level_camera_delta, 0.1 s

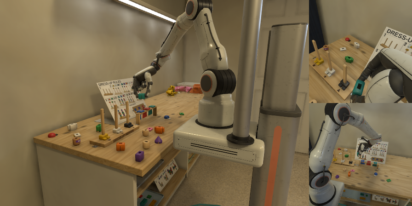R -79 213 1205, 0 91 -42, -99 6 14, 19, tips 21 39 176, 21 93 178, 9 64 89, -15 60 80, -31 59 73. Base. Camera 415, 0 21 98, 100 0 0

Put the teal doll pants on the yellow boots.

R462490448498471503485t501513497i502489498m500500500r500500500l501500501 B500500500
